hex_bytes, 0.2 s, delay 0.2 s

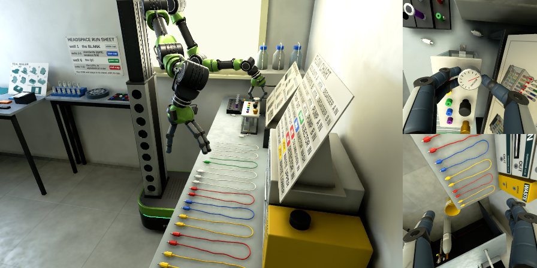R -62 434 719, 13 95 -29, 86 -26 -45, 126, tips 0 -75 146, 12 74 147, -12 74 147. L 340 599 1592, 0 100 1, 97 0 -25, 33, tips 0 27 145, 12 -24 146, -12 -24 146. Base. Camera 757, -2 47 88, 100 3 0

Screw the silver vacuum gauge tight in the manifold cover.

800800800800800800000800800800800800800800800800800800800800800800DA9800800800800800800800800800800800800
